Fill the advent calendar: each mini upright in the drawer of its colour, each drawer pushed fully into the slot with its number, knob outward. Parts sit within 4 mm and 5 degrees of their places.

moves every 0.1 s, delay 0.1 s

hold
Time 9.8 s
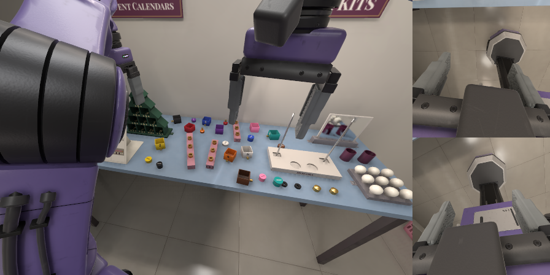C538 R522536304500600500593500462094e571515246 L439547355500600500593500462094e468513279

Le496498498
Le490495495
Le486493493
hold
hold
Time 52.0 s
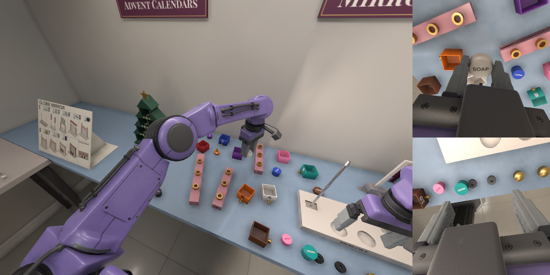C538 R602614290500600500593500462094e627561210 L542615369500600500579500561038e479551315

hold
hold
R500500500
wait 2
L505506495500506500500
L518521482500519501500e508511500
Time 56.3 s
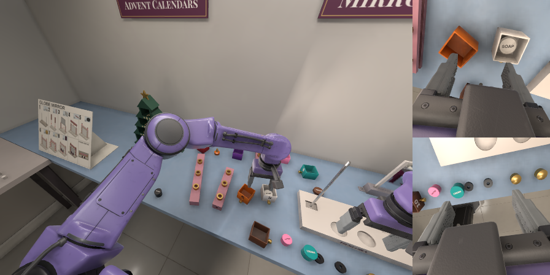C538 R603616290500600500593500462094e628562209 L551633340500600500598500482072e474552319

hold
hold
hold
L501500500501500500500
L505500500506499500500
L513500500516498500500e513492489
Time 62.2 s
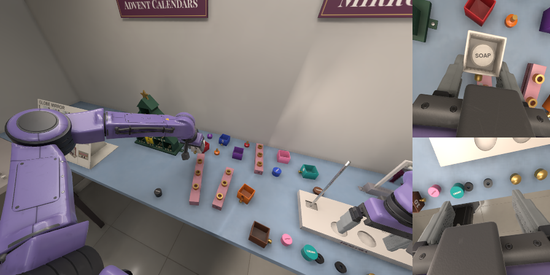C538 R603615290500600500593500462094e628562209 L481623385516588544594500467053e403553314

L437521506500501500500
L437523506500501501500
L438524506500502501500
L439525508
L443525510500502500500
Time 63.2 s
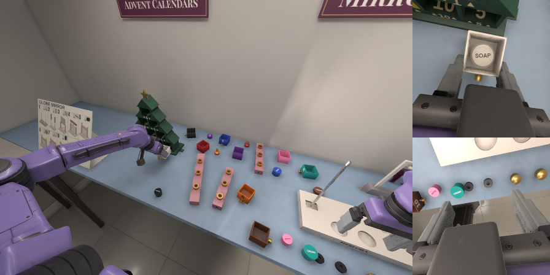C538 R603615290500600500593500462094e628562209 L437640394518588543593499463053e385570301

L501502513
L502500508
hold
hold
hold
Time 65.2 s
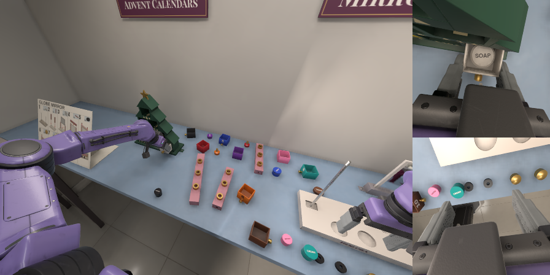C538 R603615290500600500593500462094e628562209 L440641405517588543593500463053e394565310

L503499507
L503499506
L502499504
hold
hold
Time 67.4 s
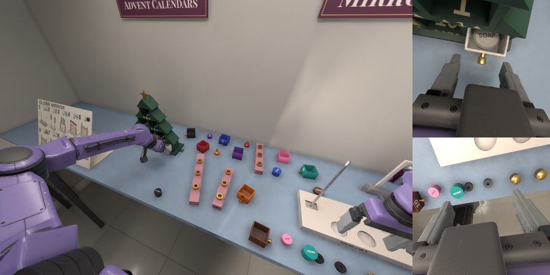C538 R603615290500600500593500462094e628562209 L438644400517588544593500463046e390568307

hold
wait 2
L500500501
L501500505
L503500508
L504500510
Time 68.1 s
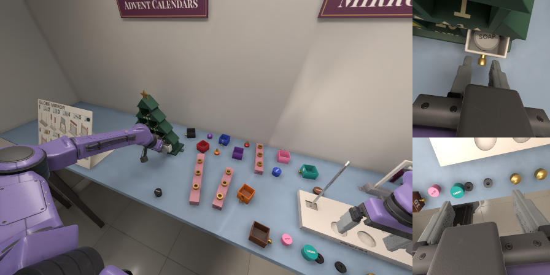C538 R603615290500600500593500462094e628562209 L439644402517588544593500463030e391567308

L505500510
L505499510
L504499510
L504500511
L504500510
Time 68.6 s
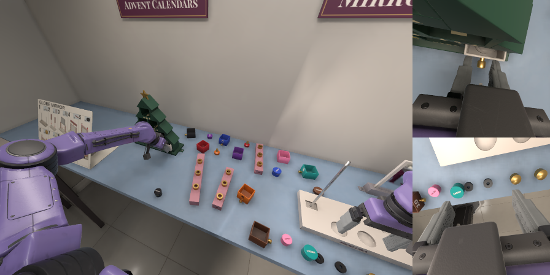C538 R603615290500600500593500462094e628562209 L440644406517588544593500463030e395566312

L503500507
L502500505
hold
L499500498
L497500493
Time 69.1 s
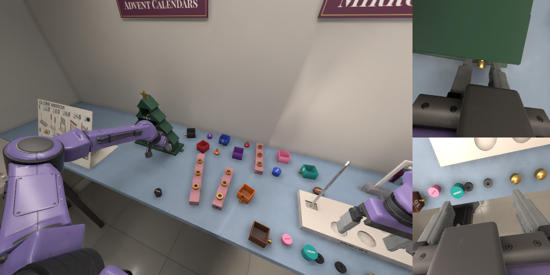C538 R603615290500600500593500462094e628562209 L441644408517588544593500462030e397566313

L495500488
L494499484
L494500486
hold
hold
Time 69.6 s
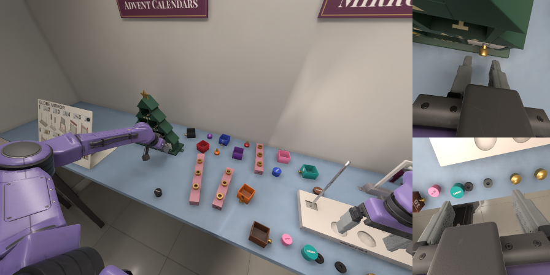C538 R603615290500600500593500462094e628562209 L439644403517588544593500463030e392566309

L500500499500501500500
hold
hold
hold
R498500495 L498500495500500500534
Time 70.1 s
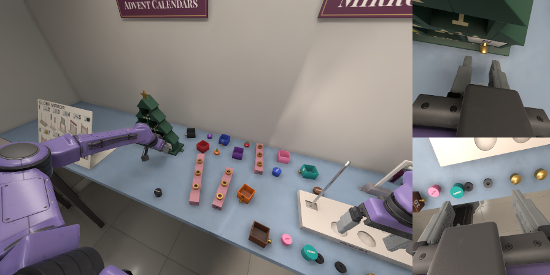C538 R603615290500600500593500462094e628562209 L439644403518588544592500462030e392566309

R496500488499500500500 L497500491
R491500475 L499497485499500500500
R487499463498500501500 L505493481498501501500
R483500455499500501500 L515487474497502501500
R482500455500500500500 L525482467496503502500e492501491
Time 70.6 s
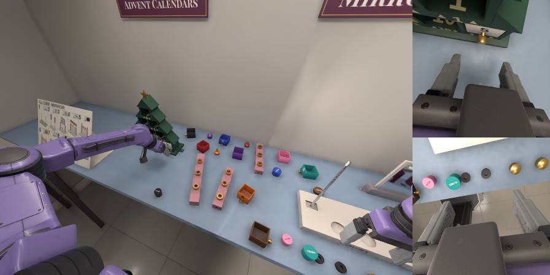C538 R600615279500600499593500462094e628567201 L440642396518589542592500461064e389567305

R484500464 L534478461494503502500
R488500475501500499500 L539476457494504503500
R493500487 L543475455493504503500
L544476456494504503500
R499500498 L541478459494503503500
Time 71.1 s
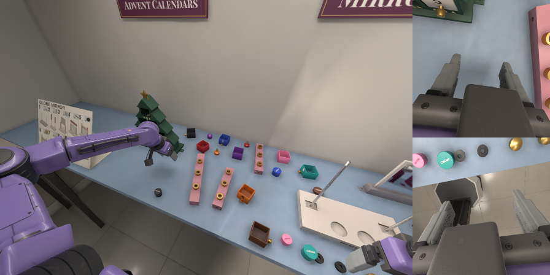C538 R595615269501600500593500462094e627574193 L456632379516593534590500456064e388564304

L536481463495503503500
L526485472496502502500
L517490480496501501500
L509495489
L504498495
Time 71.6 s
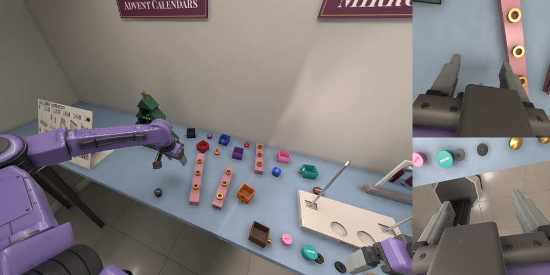C538 R595615269500600500593500462094e627574193 L466626368514595528589500454064e391558305

hold
hold
hold
B504500500
B516500500
B532500500
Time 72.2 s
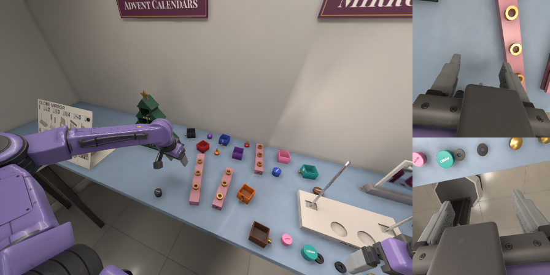C538 R595615269501600500593500462094e628575195 L467626368515595528589500454064e392558308

B545500502
B551500504
B550501503
B542501503
B528501501
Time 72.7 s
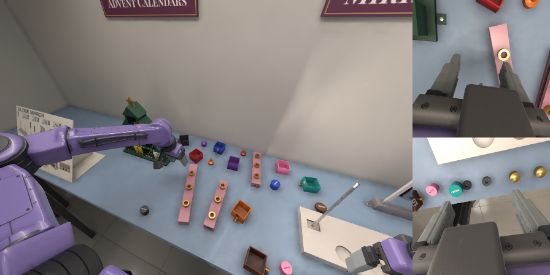C539 R595616268500600500593500462094e627574193 L467627367514595527589500454064e391557306

B511500498
B501500492
B498500481
L501499498 B499500468
B500500457
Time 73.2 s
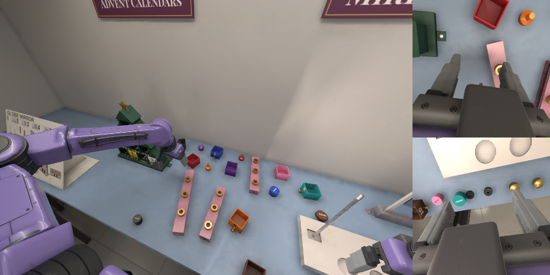C538 R595615269501600500593499462094e627574191 L467626368515595528589500454064e393558308

L503501502500501501500 B501500448
B500500441
R500500498 B500500434
L500499499 B500500428
R500500498 B500500424
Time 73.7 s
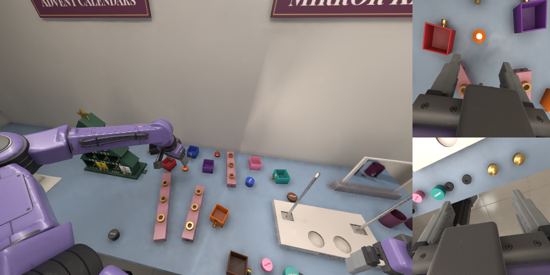C538 R595615269500600500593500462094e626575189 L467626368514595528589500453064e394557309

B499500422
L501500500 B500500421
B500500422
B500500425
B499500429
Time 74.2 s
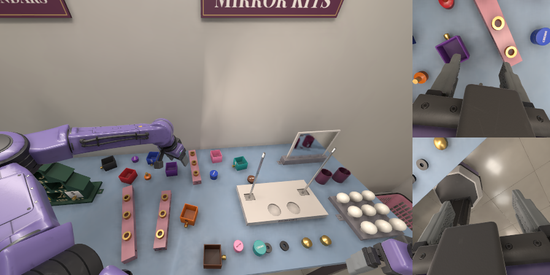C538 R595615268500600500593500462094e626575189 L467626368514595528589500453064e394557309

B500500435
B500500443
L499500500 B500500453
R500500501 B499500463
L498500500 B500500473
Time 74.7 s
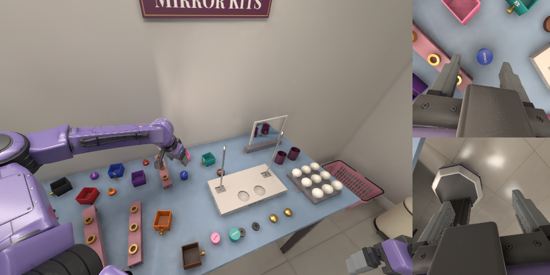C538 R595615268500600500593500462094e626575191 L467626368514595528589500453064e393557307

R499499501 B500500484
L498500500
hold
R499500501
hold
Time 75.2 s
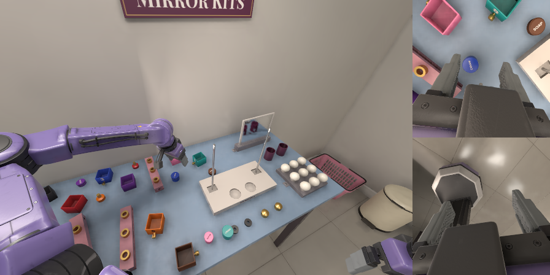C538 R595615269500600500593500462094e627574193 L467626368514595528589500453064e391557306

hold
hold
L504501495
L508502488
L517505476498501500500
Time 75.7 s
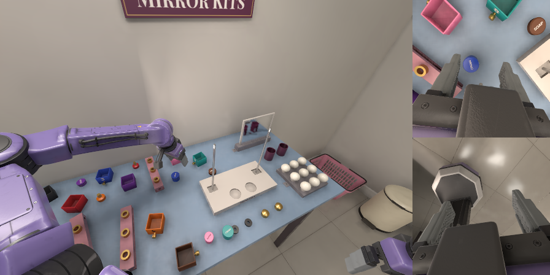C538 R595615269500600500593500462094e627574193 L467627367514595528588500453064e392557306

L524507464497502501500
L531510453495503502500
L536511445494503504500e522480512
L539511441493504504500e531478516
L541511440492504504500e539476518
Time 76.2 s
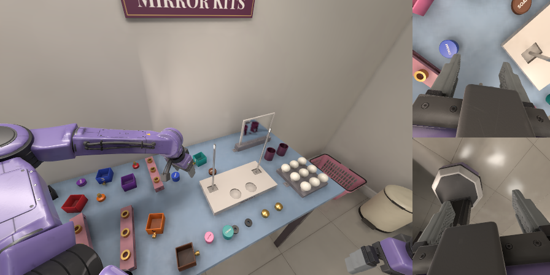C538 R595615269500600500593500462094e627574193 L479630350512597522587500451064e399550310

L542511441492504504500e545475518
L543510442492504505500e553478519
L545509444492504505500
L546509444492505504500
L548509445492505504500
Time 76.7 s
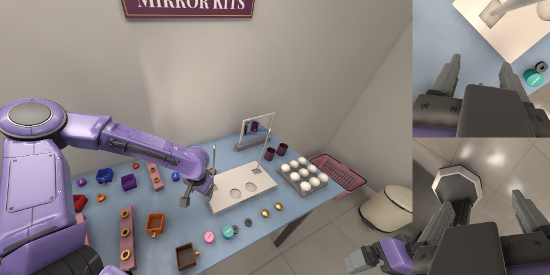C538 R595615269501600500593499462094e627574193 L497634327506599512584501446064e421541317

L548509447493504504500e566492510
L544508452493504504500
L538507459494503503500
L527507472
L516507483497502500500
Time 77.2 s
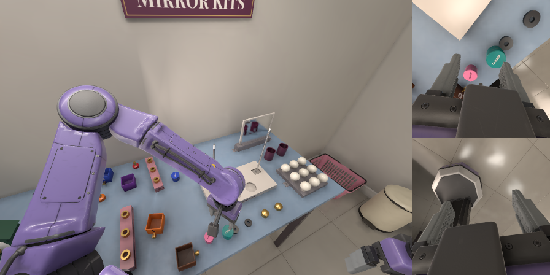C538 R595615269500600500593500462094e627574193 L514638307500600502581501441064e445538319

L507505492498501500500
hold
hold
hold
L501505500
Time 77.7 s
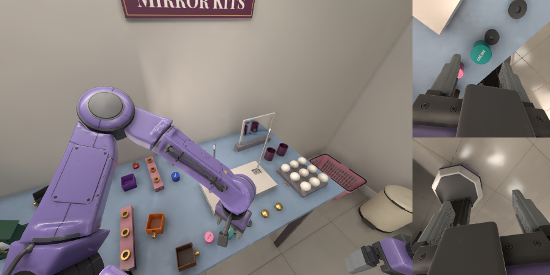C538 R595615269500600500593500462094e627574193 L517639304500600500580500441064e448539319

L500511501
L500520501e507511506
L500525501e508515508
L500523501e508514507
L500518500e506510505
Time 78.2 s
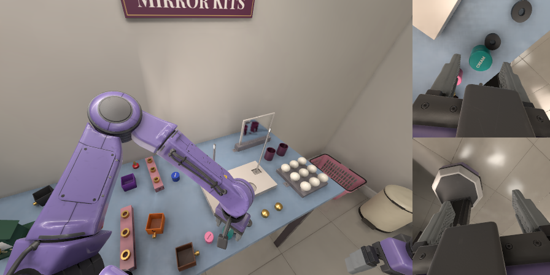C538 R595615269500600500593500462094e627574193 L517647304500600500580500441064e451543322

Le503504502
hold
L500501500
hold
hold
L500500500500500500471
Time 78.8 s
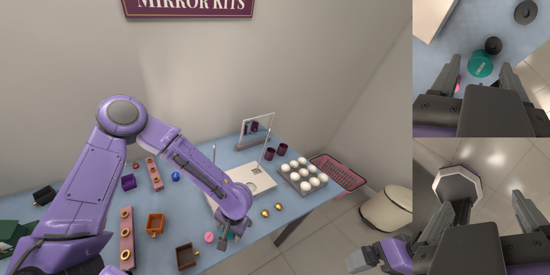C538 R595615269500600500593500462094e627574193 L517649304500600500580500441064e452544322

hold
hold
hold
L500497500
L500491500
L496481503
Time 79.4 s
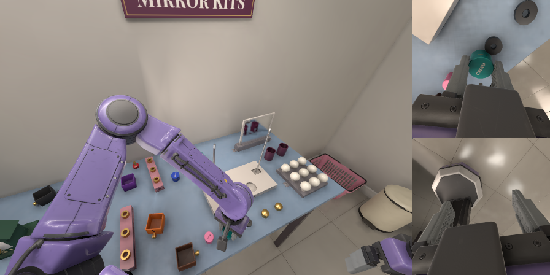C538 R595615269500600500593500462094e627574193 L517648304500600500580500441038e452544322

L488471507500501499500
L475466514500503500500e456488495
L461468523500504500500e439493495
L450473530499504500500e432500492
L445479536499504500500e428506489
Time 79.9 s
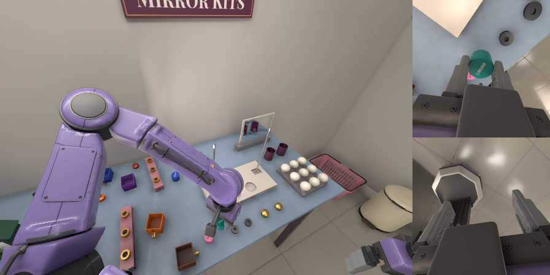C538 R595615269500600500593500462094e627574193 L506636311501600500578499438038e433540320

L444484540500504501500e431512487
L446487544500505501500e436518485
L451490549500506501500e446520485
L458493555500507501500e461520489
L470495562500507501500e480517497
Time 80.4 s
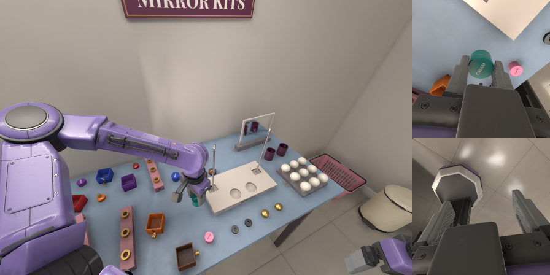C538 R595615269500600500593500462094e627574193 L486630329502600499573498432038e408547314

L484498567501507501500e500512506
L497501570501507501500e516509514
L506503571501506501500e528507519
L511504571501506501500e535509522
L513506571501505500500
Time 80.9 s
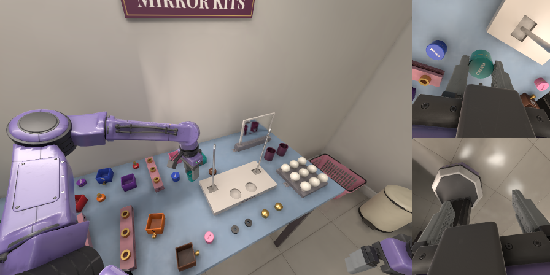C538 R595615269500600500593500462094e627574193 L483630357500600499567499426038e413551319

L513506570501505500500
L512507570501505499500
L510507566501505500500e543522518
L509507559501506500500
L506508544501506500500
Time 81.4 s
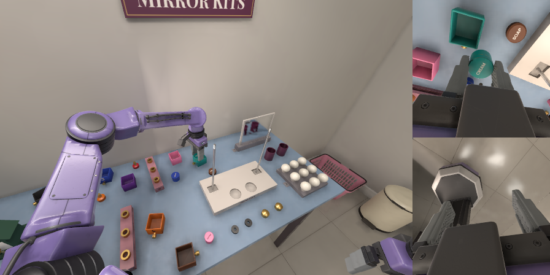C538 R595615269500600500593500462094e627574193 L488633385500600498561499421038e431558327

L504507527501505500500
L502506513
L501503505501502500500
hold
hold
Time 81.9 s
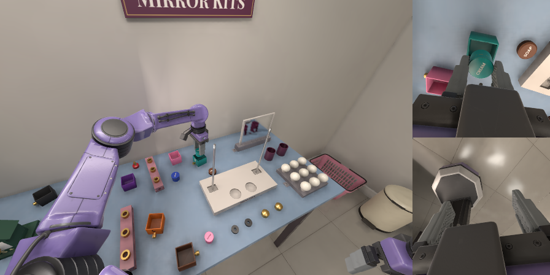C538 R595615269500600500593500462094e627574193 L489635392500600499557499418038e437562329

hold
L501505500
L501511500501501500500
L500518500
L500522500
L500520500
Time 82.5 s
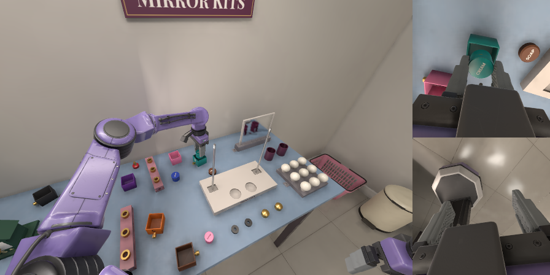C538 R595615269500600500593500462094e627574193 L489640392500600500556500417038e437564329

L500515500
hold
hold
hold
hold
L500500500500500500533
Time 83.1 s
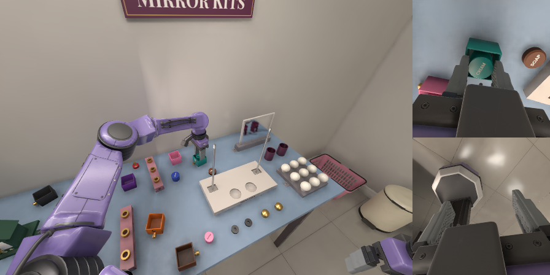C538 R595615269500600500593500462094e627574193 L489643392500600500556500417038e437565330

hold
hold
hold
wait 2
L499501499501500498500
L499501499502500496500
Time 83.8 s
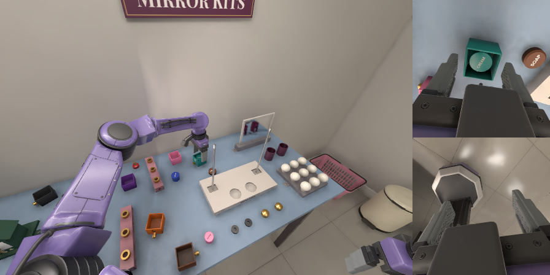C538 R595615269500600500593500462094e627574193 L489644392501600501556500417071e437565330

L496503498505500491500
L494504497508500487500e459500493
L492505495511500483500e449502490
L492505494513500481500e443507485
L492504494513501481500e447508483
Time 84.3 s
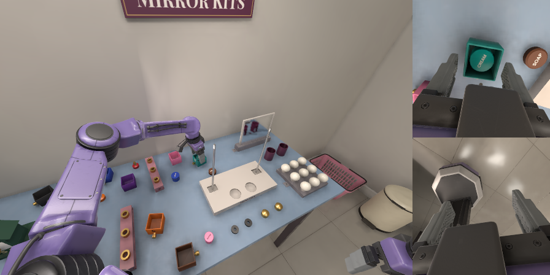C538 R595615269500600500593500462094e627574193 L487646391518598512556500417071e421566327

L494504495512501481500
L497503497510500484500
L499503499508500488500
L501506500505500493500
L501509500
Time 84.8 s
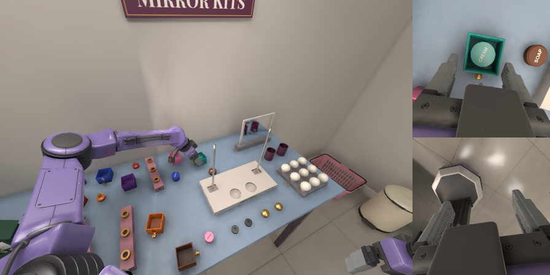C538 R595615269500600500593500462094e627574193 L485647390538589525556500417071e408569321

L500508500
hold
hold
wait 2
R502500503501501499500
R506499511505503497500
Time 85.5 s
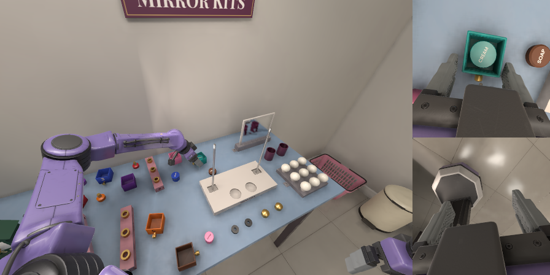C538 R595615269500600500593500462094e627574193 L485649390539588526556500417071e407570321

R512497522510507494500
R518493535517510491500
R524487549524514488500
R528479561531516487500
R529468571537517488500
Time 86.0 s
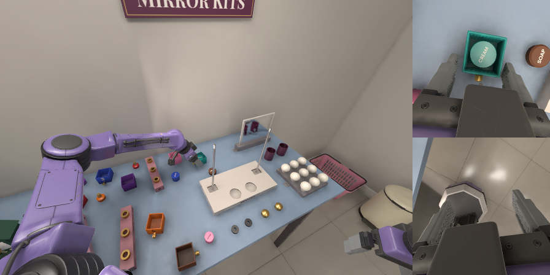C538 R601613282513597519587498451094e627571195 L485649390539588526556500417071e407570321

R526456578543516490500
R519444582548513494500e500482511
R508434581551508498500e498479513
R496426577551502502500
R482422568550496505500
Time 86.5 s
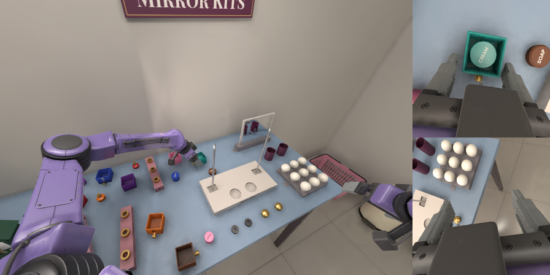C538 R610593314530567568576526441094e627563201 L485649390539588526556500417071e407570321

R470423558546489508500e497483513
R459428547540484510500e497482511
R453437535533479511500e496483510
R450449524525477511500e496486510
R452460516519478509500e497488508
